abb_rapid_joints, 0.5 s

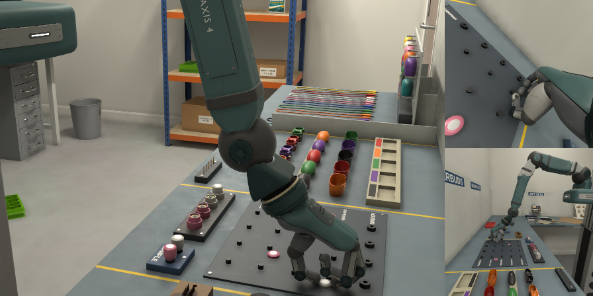R joints -20 72 92 -22 0, 596 217 803, 0 0 -100, 94 35 0, 5, tips 18 32 107, 18 60 109, 6 44 68. Torso joints 792. Camera 861 -394 1227, -56 77 -32, 81 59 1
MoveAbsJ [-20.5,72.3,92.5,-21.8,0.3], vmax, fine, tool0;
g_MoveTo 5.3;
Set_thumb [17.8,31.6,107.0];
Set_index [18.0,60.0,108.5];
Set_middle [6.3,43.8,67.5];
Set_torso [791.9];

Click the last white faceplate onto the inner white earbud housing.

MoveAbsJ [-21.3,66.5,98.4,-22.0,0.2], vmax, fine, tool0;
g_MoveTo 0.0;
Set_thumb [20.0,50.7,96.0];
Set_index [22.0,42.0,96.6];
Set_middle [6.3,44.9,63.6];
